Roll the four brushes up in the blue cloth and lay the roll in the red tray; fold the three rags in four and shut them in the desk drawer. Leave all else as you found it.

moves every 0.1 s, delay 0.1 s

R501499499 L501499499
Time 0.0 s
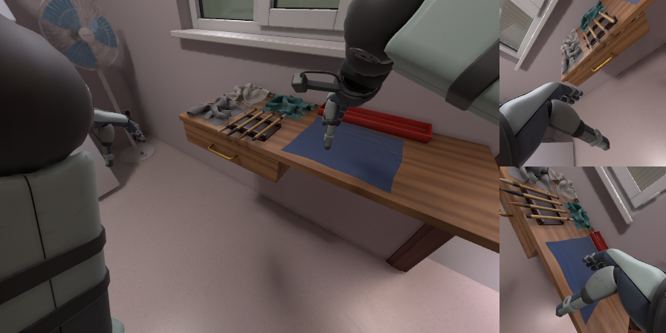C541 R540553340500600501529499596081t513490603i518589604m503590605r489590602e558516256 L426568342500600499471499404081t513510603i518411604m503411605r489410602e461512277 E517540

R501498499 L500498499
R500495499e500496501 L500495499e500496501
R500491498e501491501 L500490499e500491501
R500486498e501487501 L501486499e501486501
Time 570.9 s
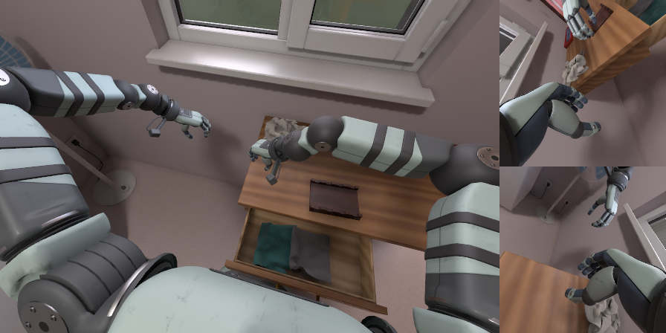C557 R507629337502600507428496569040t512513604i517565605m503566605r490566602e586567288 L452629365502600508402503482040t513487605i517435605m503434605r489434602e408542303 E515557

R545501501498507500500 L533500490498492500500
R545501500499506500500 L534501490498492500500
R545501500499506501500e525506479 L534501490499491500500
R545501501498507501500 L534500490499491500500
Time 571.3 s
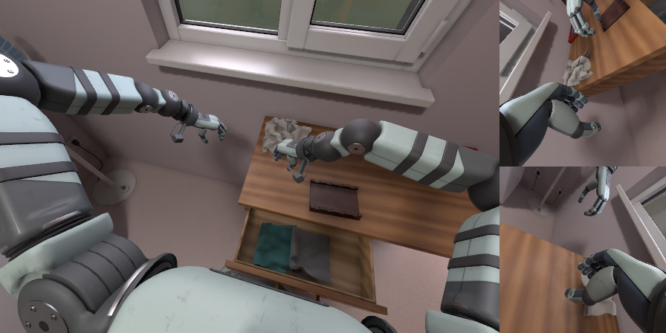C557 R528630337502600505436498577040t512513604i517565605m503566605r490566602e599567279 L468630361500600504405502468040t513487605i517435605m503434605r489434602e413539305 E515557

R545501501498507501500 L533500491498492500500
R544501501498507500500 L533501491498492500500
R544501501498507500500 L533502490498491500500
R541501501498506501500 L531501491499492499500e519501508
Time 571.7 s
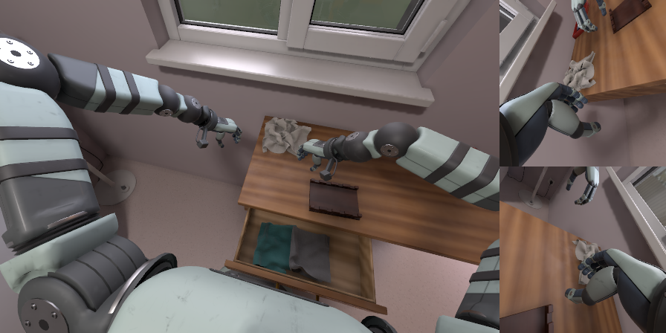C557 R547630338501600502445499583040t512513604i517565605m503566605r490566602e608568270 L482631357499600502410500456040t513487605i517435605m503434605r489434602e421537309 E515557

R526501500 L519500494e510502505
R509500499500501500500 L506499497500498500500
hold
hold
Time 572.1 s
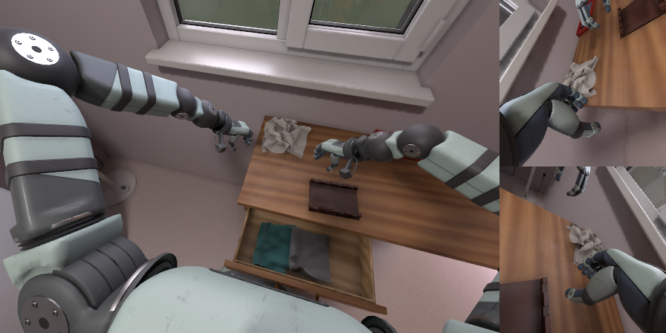C557 R559631339499600500449500586040t512513604i517565605m503566605r490566602e611568264 L491631355500600500414500449040t513487605i517435605m503434605r489434602e425537311 E515557

hold
hold
hold
R499499500 L500499499
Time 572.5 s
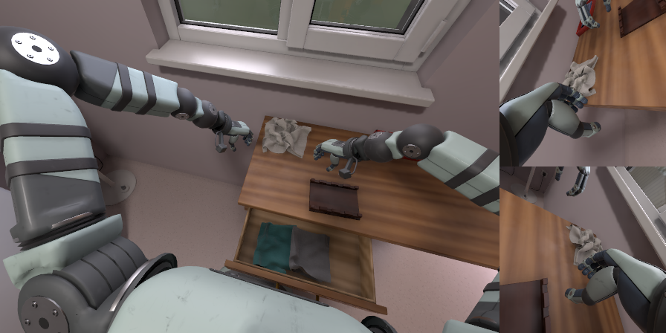C557 R559631338500600500449500586040t512513604i517565605m503566605r490566602e612568264 L491631355500600500414500449040t513487605i517435605m503434605r489434602e426537310 E515557

hold
hold
hold
E498499
E483492
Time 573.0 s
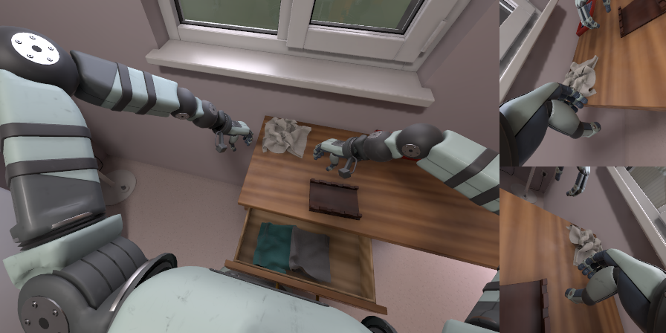C557 R558631339500600500449500586040t512513604i517565605m503566605r490566602e612568265 L491631355500600500414500449040t513487605i517435605m503434605r489434602e426537310 E515557

E460481
E441473
E443473
hold
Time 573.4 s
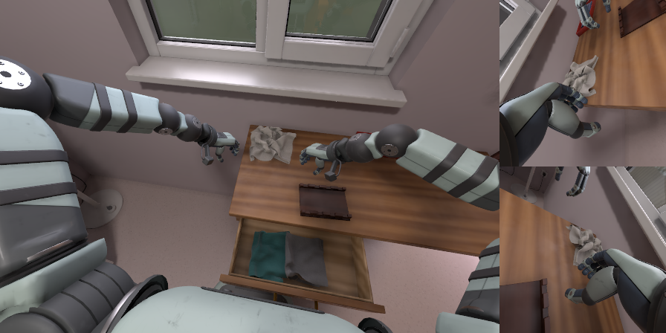C555 R548631343500600500442500581040t512513604i517565605m503566605r490566602e608569274 L480632353500600500419500442040t513487605i517435605m503434605r489434602e419538303 E510555

hold
hold
hold
hold
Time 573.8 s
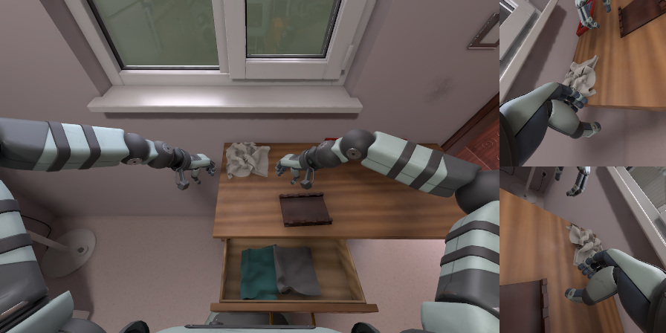C550 R530633349500600500429500571040t512513604i517565605m503566605r490566602e600571291 L460634347500600500429500429040t513487605i517435605m503434605r489434602e409539288 E500550

hold
hold
L511503509500501500500t500496500i500503500m500503500r500503500
L522507518500502500500t500494500i500505500m500505500r500505500
R500500499 L526510521500503500500i500505500m500505500r500505500
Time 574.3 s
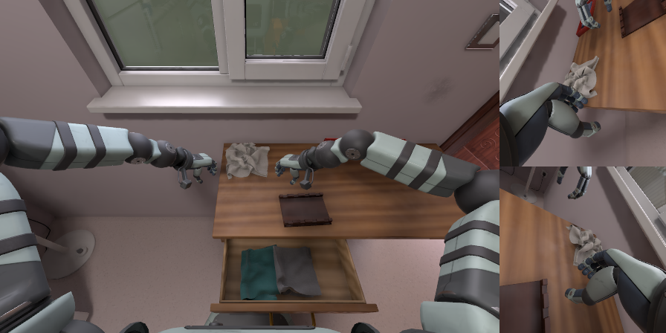C550 R530633349500600500429500571040t512513604i517565605m503566605r490566602e600571291 L463635350500600500429500430037t513485605i517436605m503436605r489436602e410540290 E500550

L524509520t500496500i500502500m500501500
L521509518500502499500t501487497i500507499m500503499
L519508515500502499500t500498500i500501500m500501500
L517509513501502500500t500503500
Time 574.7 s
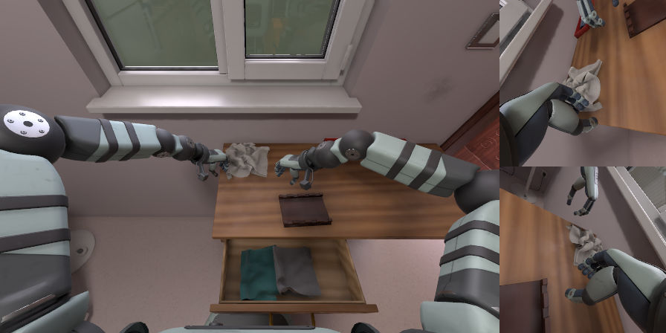C550 R529633349500600500429500571040t512513604i517565605m503566605r490566602e600571291 L472638358500600499427500432026t513478604i517441605m504439605r490440602e420545297 E500550

L515509512501502500500t499506501
L513510511
L511511510
L510511508
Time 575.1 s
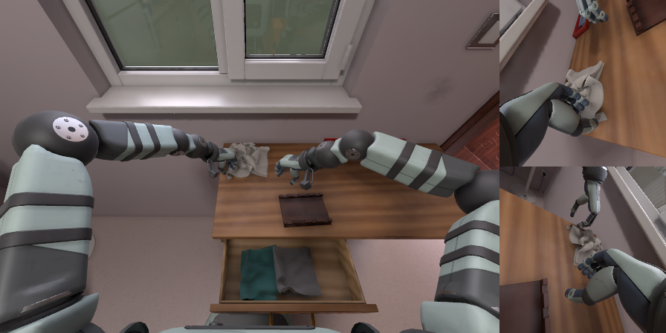C550 R529633349500600500429500571040t512513604i517565605m503566605r490566602e600571291 L478643364500600500425500434027t513481604i517441605m504440605r490440602e427551302 E500550

L508510506
L504506503
hold
hold
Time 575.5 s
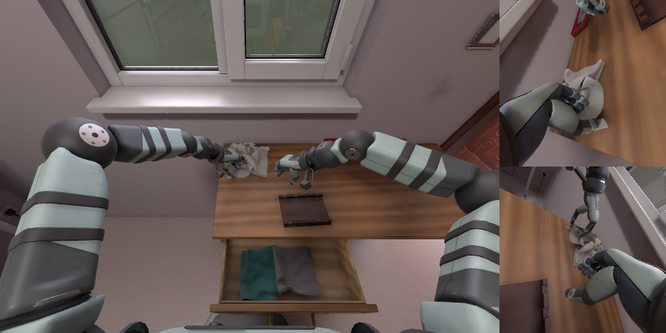C550 R529633349500600500429500571040t512513604i517565605m503566605r490566602e600571291 L482647367500600500425500434028t513481604i517441605m504440605r490440602e430555304 E500550

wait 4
L498499499
hold
hold
hold
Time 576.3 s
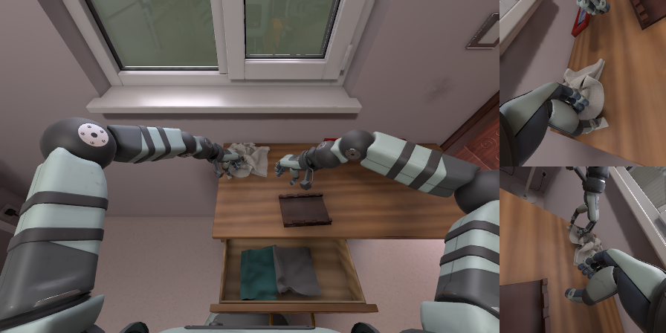C550 R529633349500600500429500571040t512513604i517565605m503566605r490566602e600571291 L481647367500600500425500434028t513481604i517441605m504440605r490440602e430555304 E500550

L500504499
L500508499
L500511499
L499510498
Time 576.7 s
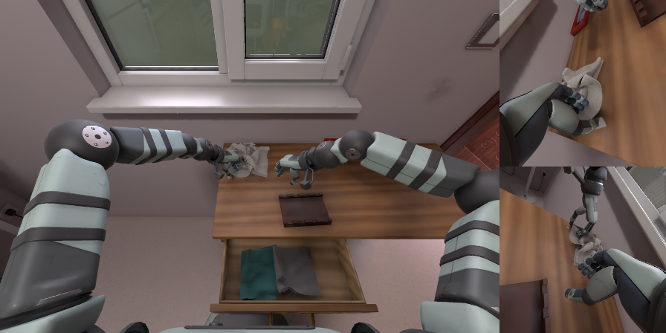C550 R529633349500600500429500571040t512513604i517565605m503566605r490566602e600571291 L482649367500600500425500434028t513481604i517441605m504440605r490440602e431557305 E500550

L499506498
hold
hold
hold
L500501499
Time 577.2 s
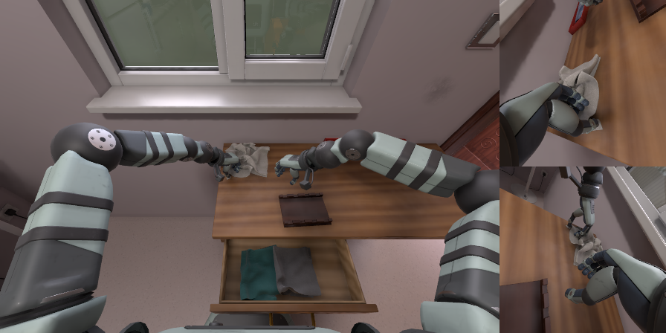C550 R529633349500600500429500571040t512513604i517565605m503566605r490566602e600571291 L481652367500600500425500434028t513481604i517441605m504440605r490440602e431559305 E500550

L500503499
L499504499
L499503499
L499502499
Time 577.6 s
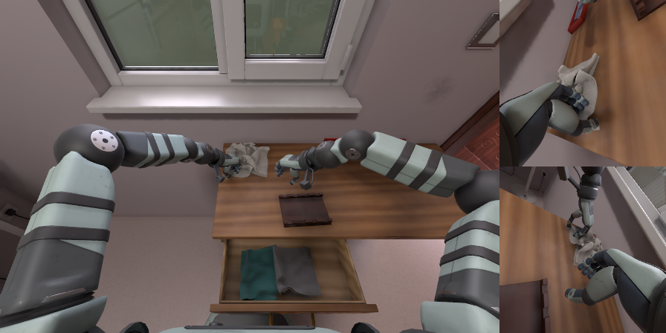C550 R529633349500600500429500571040t512513604i517565605m503566605r490566602e600571291 L481653367500600500425500434028t513481604i517441605m504440605r490440602e431559306 E500550

L500502499
hold
L499502499
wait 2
L499502498t500502500i500496500m500496501r500498500
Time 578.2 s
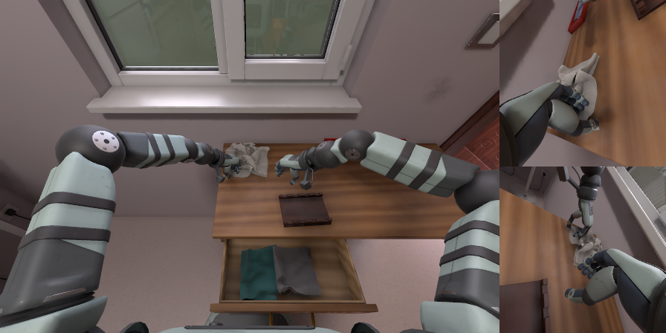C550 R529633349500600500429500571040t512513604i517565605m503566605r490566602e600571291 L482653367500600500425500434028t513481604i517441605m504441605r490440602e431560306 E500550

L498502497t500503500
L497502497t500504500i500495500m500495501r500497500
L496502497t500506500i500495500m499494500r500496500
L496502496t501506500i500495500m499494500
L497502496t501508500i500494500m500493500r500496500
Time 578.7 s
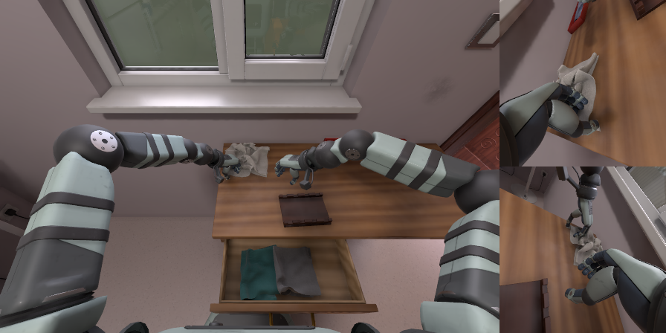C550 R529633349500600500429500571040t512513604i517565605m503566605r490566602e600571291 L481653366500600500425501434035t512484604i518436605m503437605r489437602e431560306 E500550

L497502496
L497503496t500508500i501494500m500493500r500496500
L497503496t500507500i501495500r500496500
L496502496t500508500i500494500m500493500r500495500
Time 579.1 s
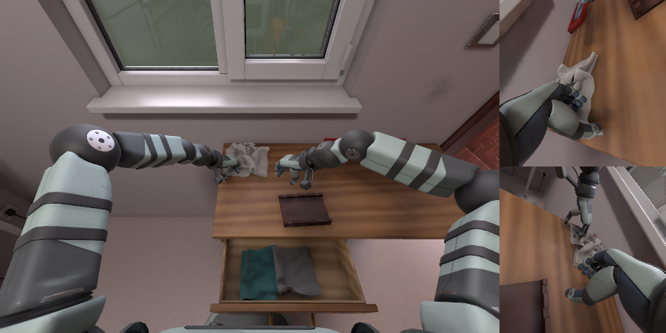C550 R529633349500600500429500571040t512513604i517565605m503566605r490566602e600571291 L480654366500600500425501433048t513490604i518430605m503430605r489432602e430559306 E500550

L496502496t500507500i500495500
L497503496t500507500i500495500m500494500r500496500
L497503496t501507500i500495500m500494501r500496500
L496503496t501506500i500495500m500494501r500496500
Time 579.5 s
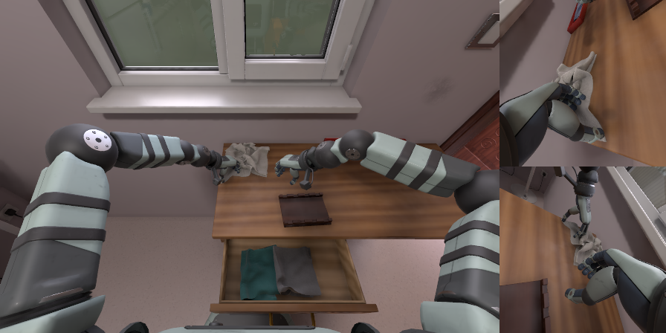C550 R529633349500600500429500571040t512513604i517565605m503566605r490566602e600571291 L479654365500600500425501434062t512498604i518424605m503424605r489427602e429559305 E500550

Lr500497500
Lt500499500i499500500m500498500r500499500
Lt500485501i499509501m500504500r500503500
L499502498t501473499i499516501m500508500
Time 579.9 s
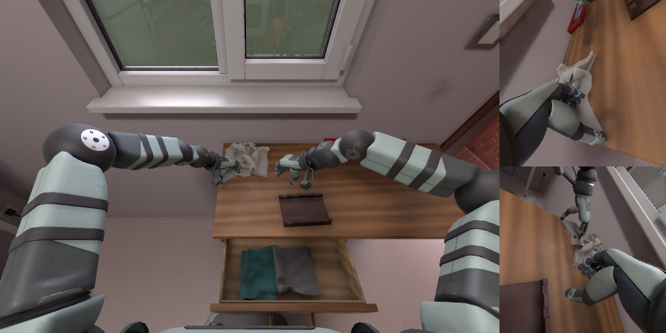C550 R529633349500600500429500571040t512513604i517565605m503566605r490566602e600571291 L479654364501600501425501434070t513502604i518419605m503420605r489423602e428559305 E500550

Lt501468497i500517500m500510500
Lt502476496i500513499m500509499r500504500
Lt501488497i500512498m500512499r500507500
L498503498t500498499m500511499r500509500
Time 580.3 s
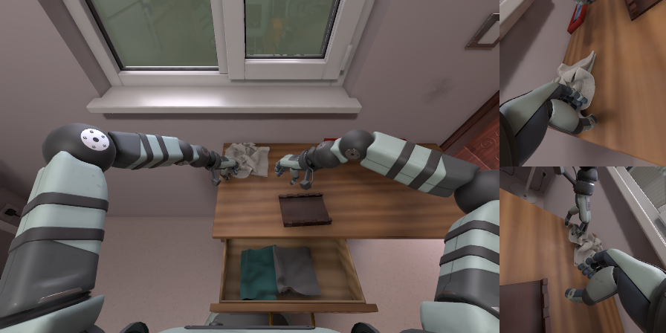C550 R529633349500600500429500571040t512513604i517565605m503566605r490566602e600571291 L479653364501600501425501434027t514472603i517435606m503430605r489427602e428558305 E500550

Lt499504501m500507500r500510500
Lt499505502i500502500m500504500r500511500
Lt499505502r500509500
Li501500501m500501501r500506500
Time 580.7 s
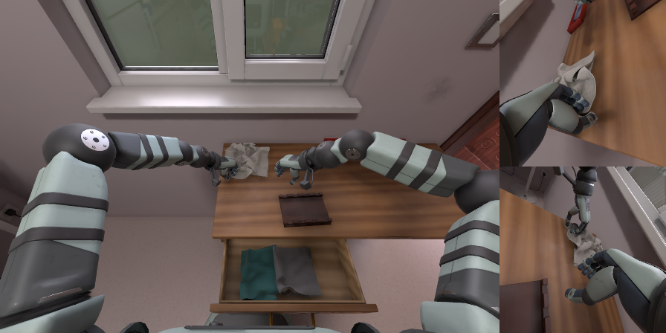C550 R529633349500600500429500571040t512513604i517565605m503566605r490566602e600571291 L479654364501600501425501434018t513473603i517443604m503441604r489440602e428559305 E500550

Lt500503501m500501501r500504500
Lt500503501
Lm500501500r500502500
L498501498m500502500r500502500
hold
L499501498
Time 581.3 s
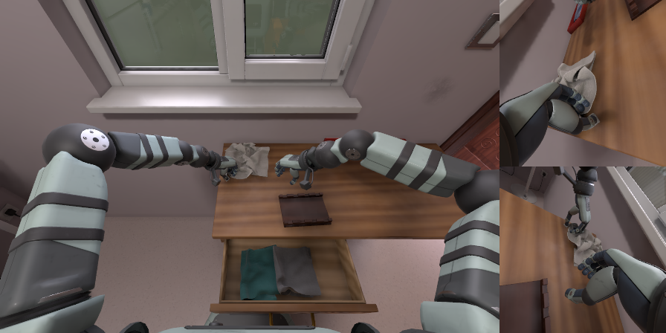C550 R529633349500600500429500571040t512513604i517565605m503566605r490566602e600571291 L478653364501600500425501434020t513476604i518444605m503443605r489448602e428558305 E500550

Lr500501500
L499500498
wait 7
L498500498
L497500497t500502500m500499500r500497500
L497500496t500506500i500496500m500496500r500491500
L497500496t500503500i500499500m500498500r500493500
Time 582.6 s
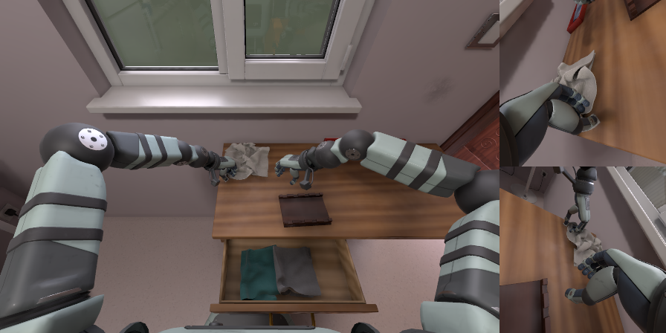C550 R529633349500600500429500571040t512513604i517565605m503566605r490566602e600571291 L478653364500600500425500434020t513476604i518443605m503443605r489449602e428558305 E500550

L497500496t500506500i500496500m500496500r500492500
L497500496m500498500r500497500
L496500496t500507500i499494500m500494500r500495500
L496500496t500502500i499496500m500497500r500498500
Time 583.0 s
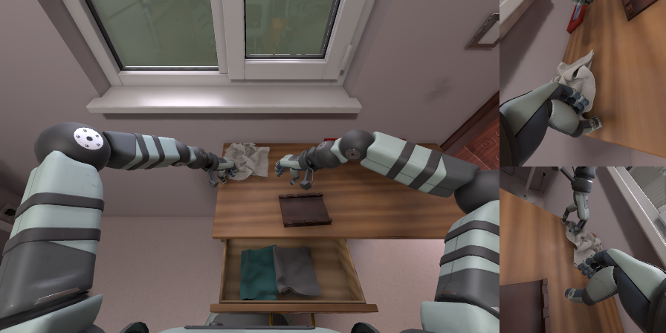C550 R529633349500600500429500571040t512513604i517565605m503566605r490566602e600571291 L477653362500600500425500434031t513482604i518439605m503439605r489439602e427557304 E500550

L497500497t500504500i500494500m500494500r500496500
L497500497t500506501i500492500m500491500r500493500
Lt500509500i500488499m500488499r500491500
Lt500512500i500486499m501486499r500490500
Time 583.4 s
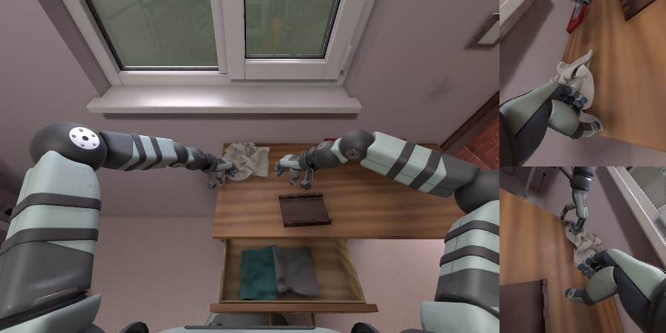C550 R529633349500600500429500571040t512513604i517565605m503566605r490566602e600571291 L476653361500600500425500434043t513487604i517432605m503432605r489434602e425557304 E500550

Lt500511500i500493500m500493500
L500500499t500509500i500501501m500500501
Lm500504501
Lt501493500i500505500m500502500r500503500
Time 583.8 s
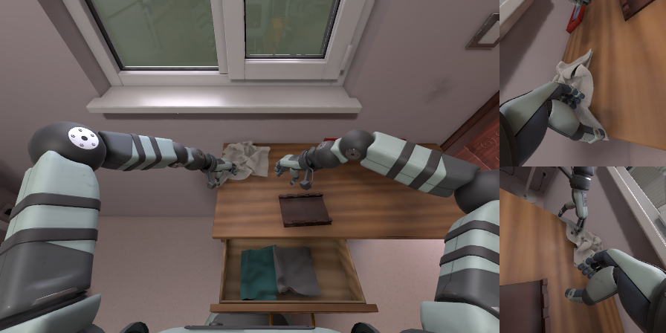C550 R529633349500600500429500571040t512513604i517565605m503566605r490566602e600571291 L475653361500600500425500434065t512498605i517420605m504421605r489424602e425557304 E500550

Lt501479499i500509500m500504500
Lt502469497i500514500m500506500
Lt501475496i500513499m500508499r500504500
Lt500487498i500510499m500509500r500507500
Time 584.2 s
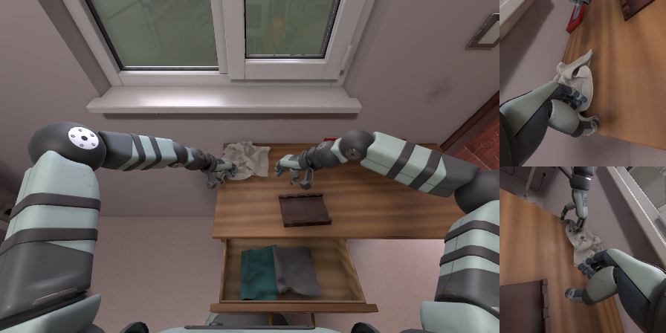C550 R529633349500600500429500571040t512513604i517565605m503566605r490566602e600571291 L475653361500600500425500434042t513483604i517431605m504426605r489427602e425557304 E500550

Lt500498500i500507499m500509500r500509500
Lt499503501i500504500r500510500
Lt499504501m500504500r500510500
Lt499504501m500503500
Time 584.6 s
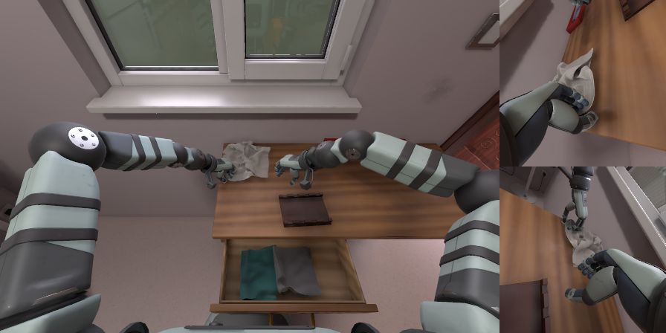C550 R529633349500600500429500571040t512513604i517565605m503566605r490566602e600571291 L476654361500600500425500434020t513472603i517442605m504437605r489438602e425557304 E500550

Lt500503501r500504500
Lt500503501i500499500r500502500
Lr500502500
hold
Lt500502501
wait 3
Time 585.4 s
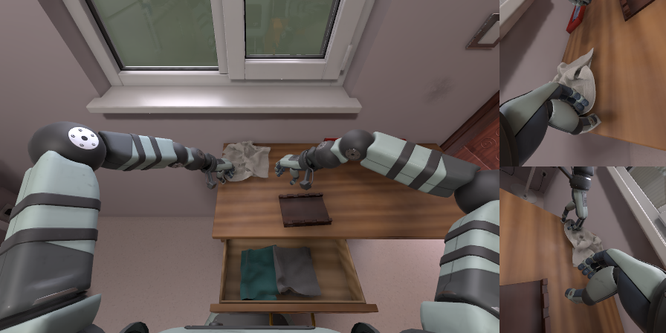C550 R529633349500600500429500571040t512513604i517565605m503566605r490566602e600571291 L476653361500600500425500434023t513476604i517441605m504440605r489445602e425557304 E500550

hold
Lt500502500
L500500500t500504500r500497500
Lt500508501i500496501m500497501r500492500
L501500500t500505501i500498501m500499501r500494500
Lt500508500i500495500m500497500r500493500
L501501500t500504500i500499500m500501500r500499500
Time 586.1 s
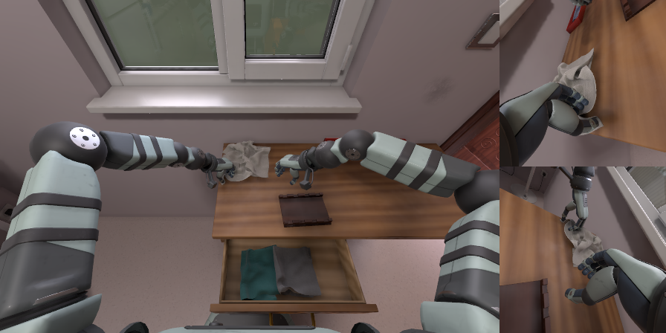C550 R529633349500600500429500571040t512513604i517565605m503566605r490566602e600571291 L476653362500600500425500434030t513481605i517439605m504438605r489439602e426557304 E500550

Lt500508500i501495500m500497500r500497500
L500501500t500505500i501497500m500498500r500499500
L500501500t500508500i500494500m500494500r500496500
L501501500t500510499i500491500m500491500r500493500
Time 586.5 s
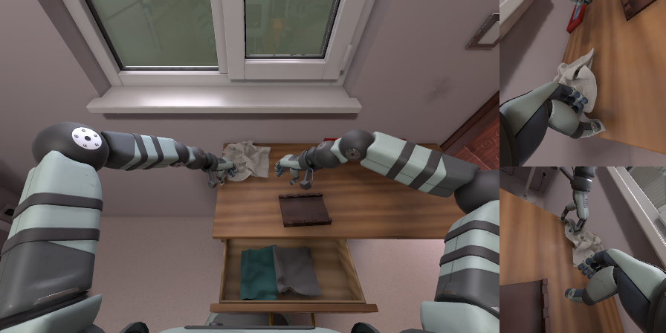C550 R529633349500600500429500571040t512513604i517565605m503566605r490566602e600571291 L476653362500600500425500434039t513487604i518435605m504436605r489435602e426557304 E500550

Lt500514499i500487500m500487500r500491500
L500500499t500512499i500488499m500488499
L499496498t500505500m500491499
L499492499t500497501i500498500m500498500
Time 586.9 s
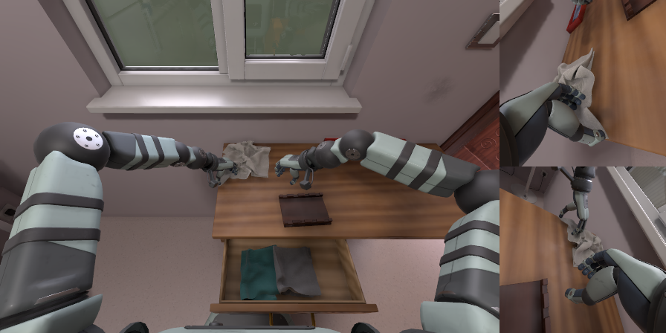C550 R529633349500600500429500571040t512513604i517565605m503566605r490566602e600571291 L477653362500600500425500434066t512501604i518421605m504423605r489427603e427557304 E500550

L500489499t501485501i500509501m500506501r500504500
L500488499t501475499i499516501m500511500
L500492499t500499500i500503500m500502500r500498500
Li500497500m500499500r500497500
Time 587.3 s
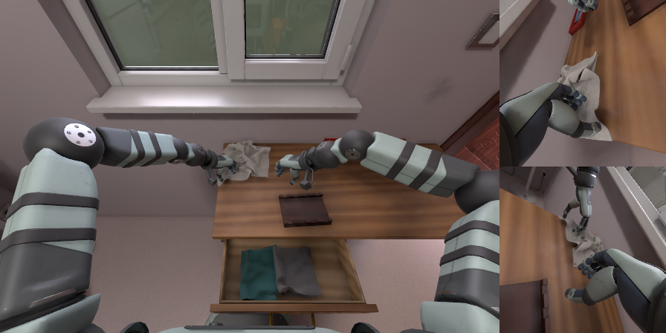C550 R529633349500600500429500571040t512513604i517565605m503566605r490566602e600571291 L477650362500600500425500434047t513488605i518429606m504427605r489429602e426554303 E500550

Lr500497500
Lt500505500
hold
hold
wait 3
